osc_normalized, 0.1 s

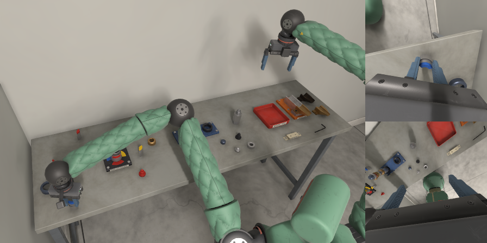R 696 30 457, 0 0 -100, 0 -100 0, 110. L 255 886 49, 0 -1 -100, 7 100 -1, 31. Base. Camera -327 515 1078, 72 -6 -69, -3 -100 7

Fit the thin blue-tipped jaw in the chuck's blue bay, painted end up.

[0.000, 0.000, 0.000, 0.000, 0.000, 0.000, -1.00, 0.007, 0.001, 0.054, 0.000, 0.000, 0.000, 0.62, 0.000, 0.000, 0.000]
